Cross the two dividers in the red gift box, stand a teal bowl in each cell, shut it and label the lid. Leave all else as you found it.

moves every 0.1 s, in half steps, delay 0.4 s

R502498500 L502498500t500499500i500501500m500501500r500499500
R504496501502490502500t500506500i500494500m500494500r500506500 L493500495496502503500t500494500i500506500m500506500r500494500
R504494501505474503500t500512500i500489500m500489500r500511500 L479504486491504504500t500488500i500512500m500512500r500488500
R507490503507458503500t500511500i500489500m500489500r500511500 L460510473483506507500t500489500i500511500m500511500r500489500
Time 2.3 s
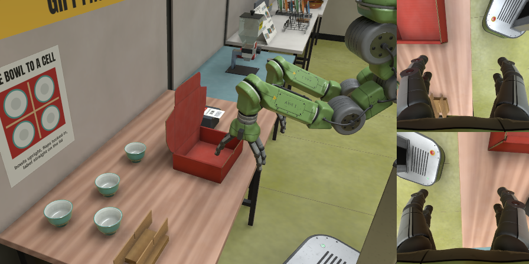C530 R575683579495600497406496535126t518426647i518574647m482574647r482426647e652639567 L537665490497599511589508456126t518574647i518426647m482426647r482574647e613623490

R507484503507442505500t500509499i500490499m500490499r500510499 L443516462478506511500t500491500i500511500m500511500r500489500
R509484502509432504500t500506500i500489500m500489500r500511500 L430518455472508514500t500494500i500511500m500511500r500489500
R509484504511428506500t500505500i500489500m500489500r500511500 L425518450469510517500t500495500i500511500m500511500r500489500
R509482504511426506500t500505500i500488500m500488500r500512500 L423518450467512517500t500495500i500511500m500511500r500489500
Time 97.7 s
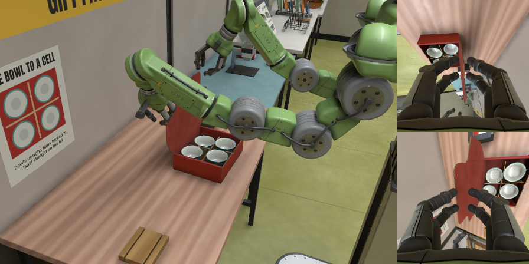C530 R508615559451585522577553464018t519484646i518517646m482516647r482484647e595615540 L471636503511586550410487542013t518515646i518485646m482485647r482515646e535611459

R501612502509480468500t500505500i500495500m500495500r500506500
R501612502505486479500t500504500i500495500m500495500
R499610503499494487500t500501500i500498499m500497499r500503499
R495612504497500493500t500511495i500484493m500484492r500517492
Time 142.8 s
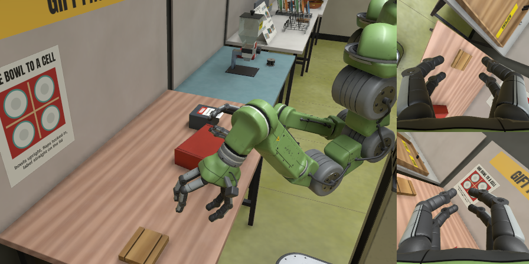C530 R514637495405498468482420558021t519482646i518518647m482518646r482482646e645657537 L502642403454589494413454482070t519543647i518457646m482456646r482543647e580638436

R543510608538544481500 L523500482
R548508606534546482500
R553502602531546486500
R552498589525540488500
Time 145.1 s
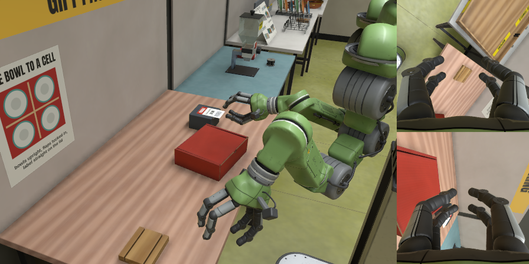C530 R530645538413531539471405512021t519482646i518518647m482518646r482482646e651653542 L515642387455588487416453474070t519543647i518457646m482456646r482543647e586638434

B505435505
B506434505
B506436505
B506439505
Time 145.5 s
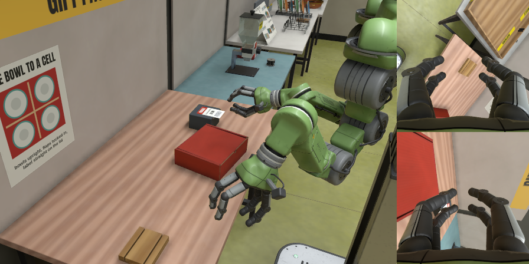C530 R536645555413531538471405512021t519482646i518518647m482518646r482482646e657653559 L523641403455588486416453473070t519543647i518457646m482456646r482543647e593638451

B505446505
B504454504
B503465503
B502476502
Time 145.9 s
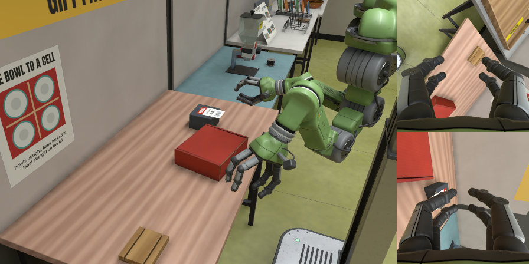C530 R544645579412531537471405512021t519482646i518518647m482518646r482482646e665653585 L533642428455588485416453472070t519543647i518457646m482456646r482543647e602638476

B501489501
hold
hold
hold
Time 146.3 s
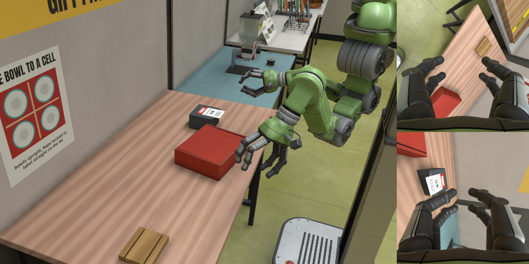C530 R550645598412531536471405512021t519482646i518518647m482518646r482482646e670653604 L541641446455588484417453471070t519543647i518457646m482456646r482543647e609638494

hold
hold
hold
R503506501e500506500 L503504501e500506500
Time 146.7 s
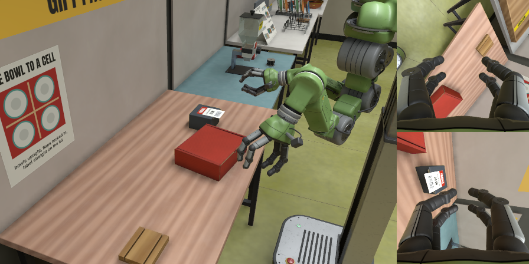C530 R550645599412531536471405511021t519482646i518518647m482518646r482482646e671653607 L541642447456588484417453471070t519543647i518457646m482456646r482543647e610638497

R501518497e500518500 L501518497e500518500
R501532497e500534500 L501534497e500534500
R500544500e500544500 L500546500e500546500
R501556502e503548501 L501554502e501554502
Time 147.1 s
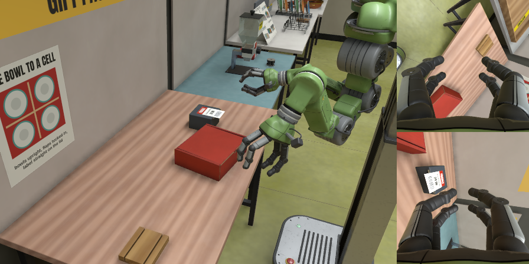C530 R550645600412531536471405511021t519482646i518518647m482518646r482482646e671653607 L541641448455588484417453471070t519543647i518457646m482456646r482543647e610638497

R503554503e503548501 L503552503e501552502
R503548503e503548501 L503548503e501550502
R503544501e500548500 L503544501e500546500
R503546501e500548500 L500544500e500546500
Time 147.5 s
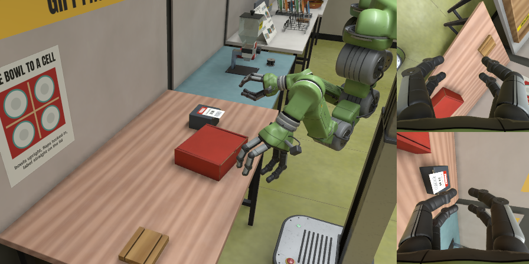C530 R550652599412531536471405511021t519482646i518518647m482518646r482482646e671659607 L541648447456588485417453471070t519543647i518457646m482456646r482543647e610645497

R502544499e500546500 L500544500e500546500
R501542502e500544500 L503544501e500546500
R501538502e497544499 L503538501e500542500
R503528501e497540499 L503526501e497532499
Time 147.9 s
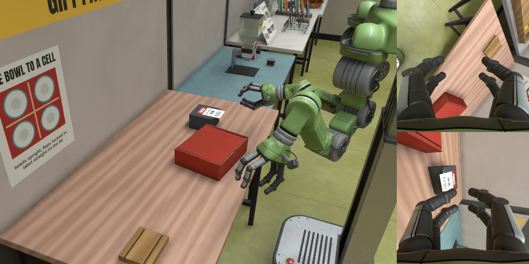C530 R550663599412531536471405511021t519482646i518518647m482518646r482482646e672669607 L542659448455588484417453471070t519543647i518457646m482456646r482543647e610655497

Re497524499 L503512501
R502502499
hold
hold
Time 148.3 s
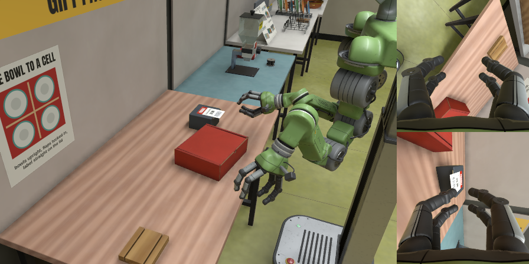C530 R550672599412531536471405511021t519482646i518518647m482518646r482482646e671679607 L541668447455588484417453471070t519543647i518457646m482456646r482543647e610665497

hold
R490514508
R477532514
R467550520
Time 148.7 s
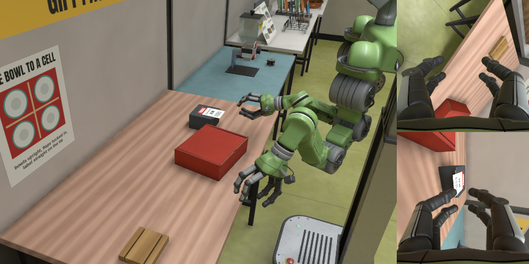C530 R550674599412531536471405511021t519482646i518518647m482518646r482482646e671682607 L542670447455588484417453471070t519543647i518457646m482456646r482543647e610667497

R459558523
R455550524
R457536521
R460518518
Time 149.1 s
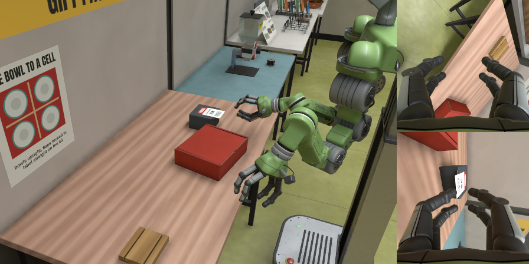C530 R547678601412531536471405511021t519482646i518518647m482518646r482482646e670683606 L542670447455588484417453471070t519543647i518457646m482456646r482543647e610667497

R462506518
R465500516
R471500514
R484500508
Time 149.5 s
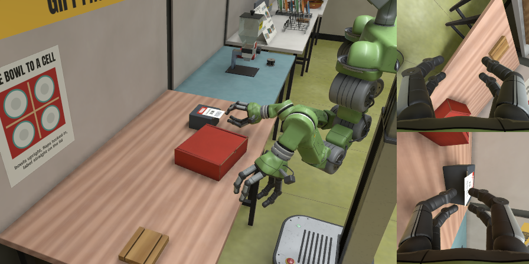C530 R537687605412531536471405511021t519482646i518518647m482518646r482482646e666685604 L541670447455588484417453471070t519543647i518457646m482456646r482543647e610667497

hold
hold
hold
R503498501
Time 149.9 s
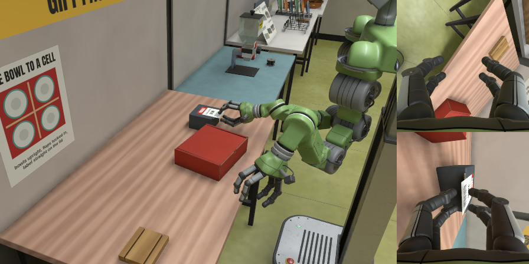C530 R530688608412531536471405511021t519482646i518518647m482518646r482482646e660685602 L541670447455588484417453471070t519543647i518457646m482456646r482543647e610667497

hold
R503496501
hold
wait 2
Rt500504500i500495500m500496500r500504500
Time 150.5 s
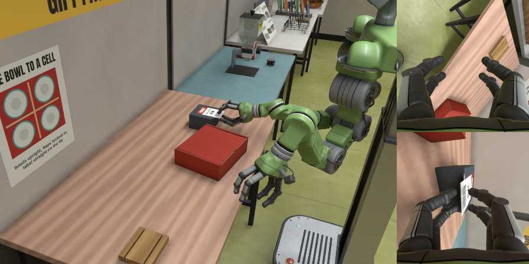C530 R530688609412531536471405511021t519482646i518518647m482518646r482482646e659685602 L541670447455588484417453471070t519543647i518457646m482456646r482543647e610667497

hold
Rt500504500i500495500m500495500r500505500
Rt500504500i500495500m500495500r500505500
Rt500504500i500495500m500495500r500505500
Rt500504501i500494500m500495500r500505500
Rt500504501i500494500m500495500r500505500
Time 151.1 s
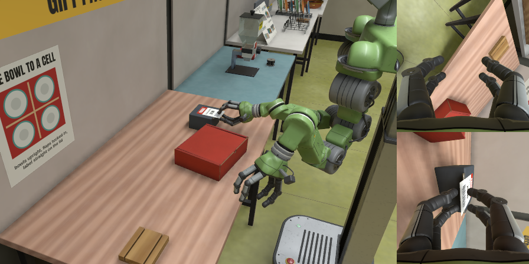C530 R530688609412531536471405511015t519485646i518515647m482516646r482484646e659685602 L541670447455588484417453471070t519543647i518457646m482456646r482543647e610667497

Rt500505500i500495500m500495500r500505500
Ri500499500m500498500r500502500
Rt500504498i500494497m500495498r500505498
Ri500492496m500494497r500506497
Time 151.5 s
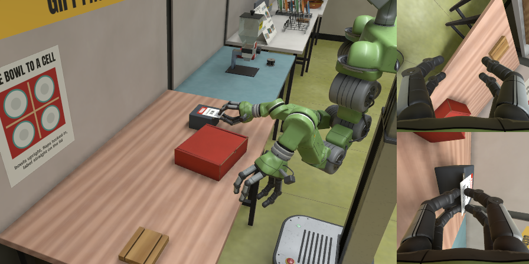C530 R530688609412531536471405511004t519489646i518509647m482510647r482490647e659685602 L541670447455588484417453471070t519543647i518457646m482456646r482543647e610667497

hold
Rt500504498i500493497
hold
R504492499
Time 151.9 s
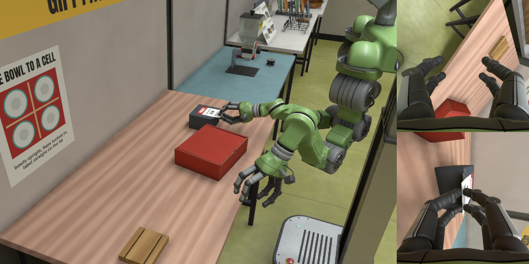C530 R530688609412531536471405511000t519492647i518507647m482507647r482493647e659685602 L541670447455588484417453471070t519543647i518457646m482456646r482543647e610667497

R509478497
R513466495
R515458495497500499500i500494497
R513450495495502493500
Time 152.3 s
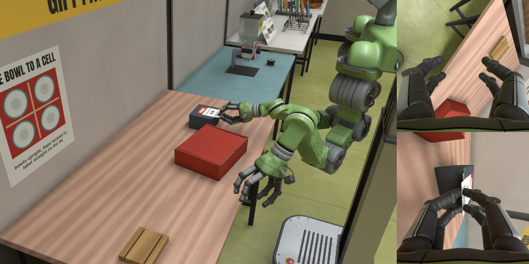C530 R530688609412531536471405511000t519493646i518506647m482507646r482493646e659685602 L541670447455588484417453471070t519543647i518457646m482456646r482543647e610667497

R515438495492506484500
R510432482488508477500 L501498502
R500434464486510473500
R488442443485510469500
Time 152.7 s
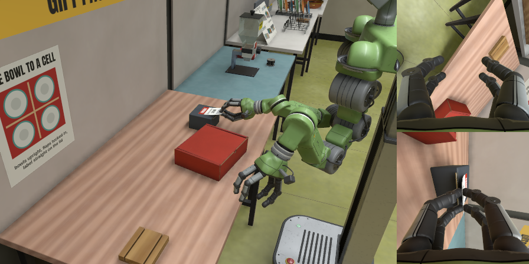C530 R532682608412532536471405512000t519493646i518506647m482507646r482494646e659684602 L541670447455588484417453471070t519543647i518457646m482456646r482543647e610667497

R477452421482510466500
R472464408481510464500
R472472402481512464500
R476482400490510476500
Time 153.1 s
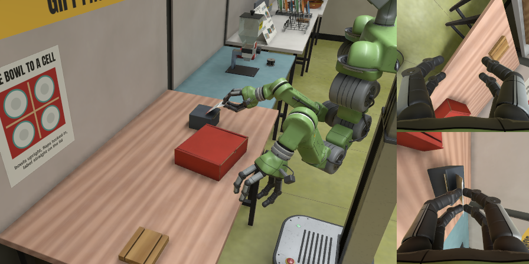C530 R533670604420547537458412521000t519493646i518506646m482507646r482494646e649677599 L541670448455588484417453471070t519543647i518457646m482456646r482543647e610667497

R482494398501506496500
R490510398509502514500
R493516396516500528500
R496522398521498535500
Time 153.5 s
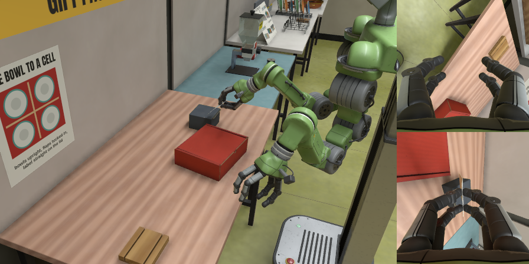C530 R528663585437569535441428535000t519493646i518506646m482507646r482494646e627662588 L541670447455588484417453471070t519543647i518457646m482456646r482543647e610667497

R496526404521498535500
R498524420517498530500
R499518441512498521500
R501510466507498513500
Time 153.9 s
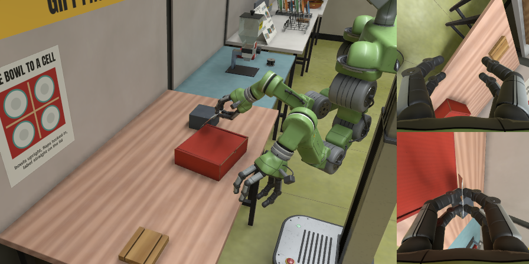C530 R524663564434563541446423533000t519493646i518506646m482507646r482494646e623658576 L541670447455588484417453471070t519543647i518457646m482456646r482543647e610667497

hold
hold
hold
hold
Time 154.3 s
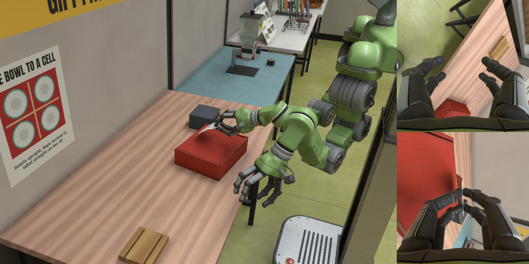C530 R523667547423543547463410522000t519493646i518506646m482507646r482494646e625662568 L541670447456588484417453471070t519543647i518457646m482456646r482543647e610667497

R503516501
R503530501497500499500
R504534501492500488500
R506524500485500476500
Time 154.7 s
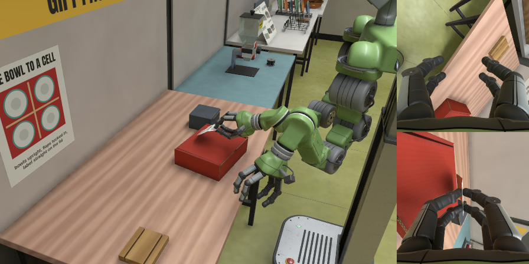C530 R523668545422541547465409521000t519493646i518506646m482507646r482494646e626662567 L541670448455588484417453471070t519543647i518457646m482456646r482543647e610667497

R506518500484500474500
R506512500489500481500
R504506499494500489500
hold
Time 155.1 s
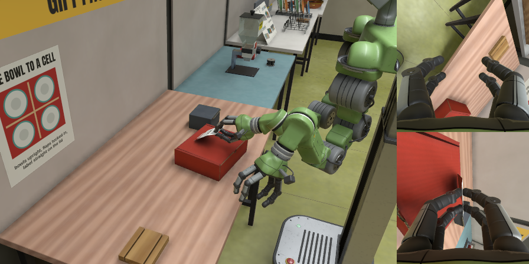C530 R523673545423545546462410523000t519493646i518506646m482507646r482494646e626663568 L541670447455588484417453471070t519543647i518457646m482456646r482543647e610667497

hold
hold
R499500504492502488500t500501499i500497499m500497499r500502499
R498502505483502476500t500501500i500499500m500499500r500501500
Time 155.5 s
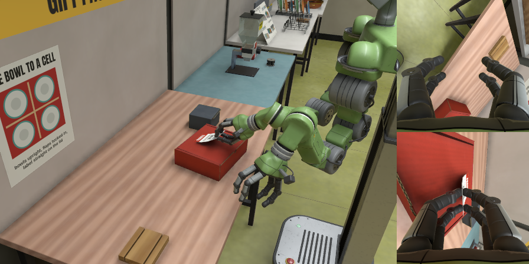C530 R524677544431558542450419530000t519493646i518506646m482507646r482494646e623660568 L541670447455588484417453471070t519543647i518457646m482456646r482543647e610667497

R494502506481500469500t500499500i500501500m500501500r500499500
R494506506480498467500t500498500i500502500m500502500r500498500
R494504506480500467500t500497500i500503500m500503500r500497500
R496504506481500469500t500497500i500503500m500503500r500497500
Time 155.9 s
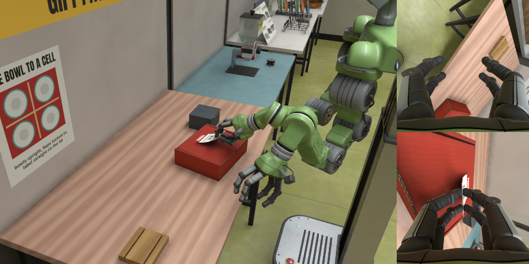C530 R524677544433562541447421532000t519493646i518506647m482507646r482494646e622659568 L541670447455588484417453471070t519543647i518457646m482456646r482543647e610667497

R496506506481500469500t500491500i500509500m500509500r500490500
R496508506481500469500t500484500i500514500m500513500r500483500
R496506506481500469500t500477499i500518500m500517500r500476499
R498508505481500469500t500476498i500518500m500517500r500474498
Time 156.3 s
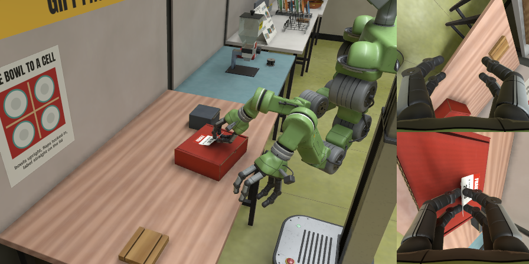C530 R523679545449580531431440542002t519491646i518508647m482508647r482492646e615651569 L541670447455588484417453471070t519543647i518457646m482456646r482543647e610667497

R498508505479500469500t500482499i500512500r500479498
R499508504478500467500t500498501r500484499
R499508503480500467500t500507502e450454513
R501510502481500471500t500508501r500494500e449464511
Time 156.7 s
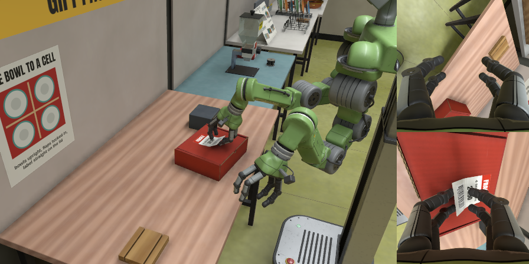C530 R522681546469593519421463548031t519474646i518521647m482521647r482476646e606642571 L541670447455588484417453471070t519543647i518457646m482456646r482543647e610667497

R499510503485500476500r500506502e459474510
R499510504488500483500r500511502e469482509
R501506504493500492500e483498506 Le497498499
R505506502t500505499i500494499m500494499r500504500
